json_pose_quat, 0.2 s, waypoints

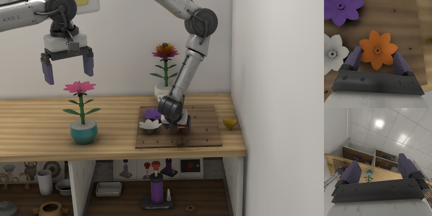R 505 -139 492, 0 0 -100, 0 -100 0, 94. L 104 432 50, -50 50 -71, 70 71 0, 77. Base. Camera 1715 -580 927, -80 46 -39, 52 86 -3
{"right": {"position": [0.505, -0.139, 0.492], "rotation": [0.000, 1.000, 0.000, 0.000], "gripper": 0.094}, "left": {"position": [0.104, 0.432, 0.050], "rotation": [0.353, -0.349, -0.856, -0.146], "gripper": 0.077}, "base": [0.000, 0.000, 0.000]}

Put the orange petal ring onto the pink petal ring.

{"right": {"position": [0.505, -0.139, 0.493]}, "left": {"position": [0.103, 0.431, 0.069], "rotation": [0.354, -0.347, -0.857, -0.145], "gripper": 0.069}}
